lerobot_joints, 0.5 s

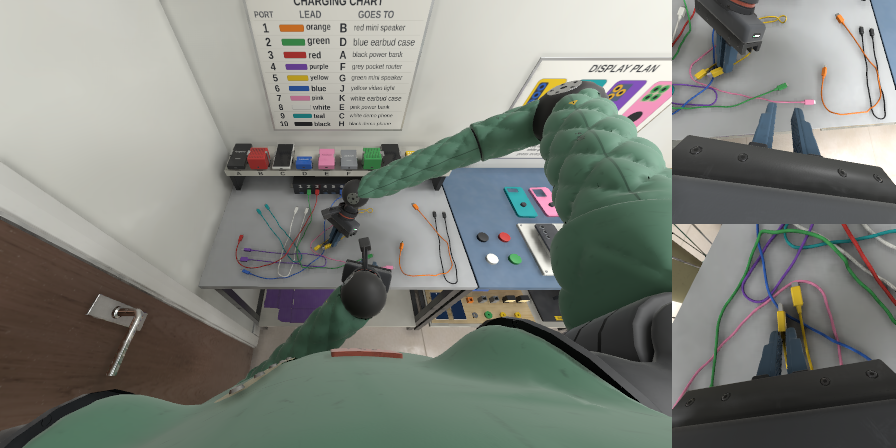R joints 85 39 -124 112 99 -39 -62, 565 -74 821, -25 40 -88, 84 54 0, 8. L joints 1 8 -62 136 -21 -95 31, 401 -151 945, 61 -28 -74, -41 -91 1, 21. Torso joints 800. Base. Head -9 54. Camera 132 -15 1549, 57 -9 -82, -16 -99 0
{"right_j1.pos": 84.7, "right_j2.pos": 38.8, "right_j3.pos": -124.3, "right_j4.pos": 111.8, "right_j5.pos": 98.7, "right_j6.pos": -39.4, "right_j7.pos": -62.1, "right_grip.pos": 7, "left_j1.pos": 1.2, "left_j2.pos": 7.5, "left_j3.pos": -62.1, "left_j4.pos": 136.1, "left_j5.pos": -20.7, "left_j6.pos": -94.6, "left_j7.pos": 31.0, "left_grip.pos": 19, "t1.pos": 800.3, "forward.pos": 0.0, "left.pos": 0.0, "turn_left.pos": 0.0, "pan.pos": -9.4, "tilt.pos": 54.3}

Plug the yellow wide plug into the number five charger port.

{"right_j1.pos": 92.3, "right_j2.pos": 41.4, "right_j3.pos": -123.2, "right_j4.pos": 117.0, "right_j5.pos": 101.9, "right_j6.pos": -44.6, "right_j7.pos": -60.9, "right_grip.pos": 0, "left_j1.pos": 1.2, "left_j2.pos": 7.5, "left_j3.pos": -62.1, "left_j4.pos": 136.1, "left_j5.pos": -20.7, "left_j6.pos": -94.7, "left_j7.pos": 31.0, "left_grip.pos": 19, "t1.pos": 800.0, "forward.pos": 0.0, "left.pos": 0.0, "turn_left.pos": 0.0, "pan.pos": -9.3, "tilt.pos": 54.3}
